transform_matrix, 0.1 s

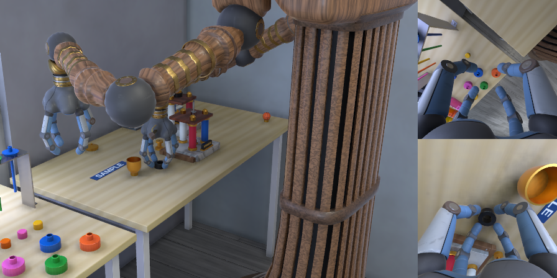R 549 87 26, 0 0 -100, 97 -24 0, 49, tips 0 -34 179, 34 0 179, 0 34 179, -34 0 179. L 446 561 268, 0 0 -100, 0 -100 0, 69, tips 0 45 179, 44 0 179, 0 -44 179, -44 0 179. Base. Camera -778 1442 874, 58 -72 -37, -77 -63 2
right matrix: 0.238 0.971 -0.004 0.549 0.971 -0.238 0.001 0.087 0.000 -0.004 -1.000 0.026; gripper: 0.049; thumb: 0.000 -0.034 0.179; index: 0.034 0.000 0.179; middle: 0.000 0.034 0.179; ring: -0.034 0.000 0.179
left matrix: 1.000 -0.004 0.000 0.446 -0.004 -1.000 0.003 0.561 0.000 -0.003 -1.000 0.268; gripper: 0.069; thumb: 0.000 0.045 0.179; index: 0.044 0.000 0.179; middle: 0.000 -0.044 0.179; ring: -0.044 0.000 0.179
base: 0.000 0.000 0.000

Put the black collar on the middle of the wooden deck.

right matrix: 0.238 0.971 -0.002 0.548 0.971 -0.238 0.002 0.086 0.002 -0.002 -1.000 0.022
left matrix: 1.000 -0.004 0.001 0.446 -0.004 -1.000 0.004 0.561 0.001 -0.004 -1.000 0.268; gripper: 0.070; index: 0.045 0.000 0.179; middle: 0.000 -0.045 0.179
